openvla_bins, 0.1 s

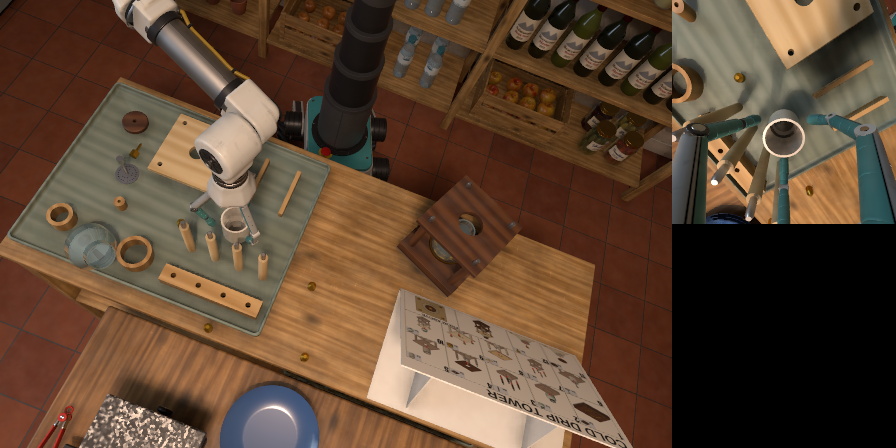R -208 -6 1013, -14 39 91, 98 -7 18, 79, tips 0 -46 199, 40 23 199, -40 23 199. Base. Camera 1037, 15 -38 -91

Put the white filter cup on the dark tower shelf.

128 128 128 128 128 128 74 128 128 128 128 128 128 128 128 128 128 128 128
